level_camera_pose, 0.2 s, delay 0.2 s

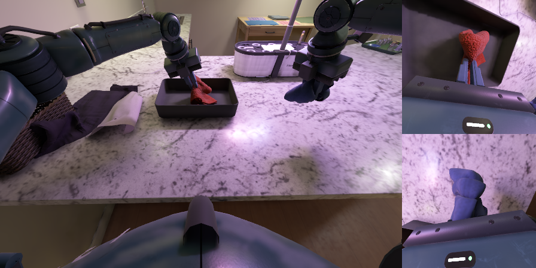R 318 243 400, 27 96 12, 41 0 -91, 18. L -29 282 531, 30 91 27, 95 -31 -2, 7. Base. Head 0 46. Camera 1287, 0 72 70, 100 0 0
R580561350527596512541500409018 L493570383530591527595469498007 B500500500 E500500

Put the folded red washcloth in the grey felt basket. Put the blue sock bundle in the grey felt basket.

R574560351526595518560499420015 L479580383537591520593463498004
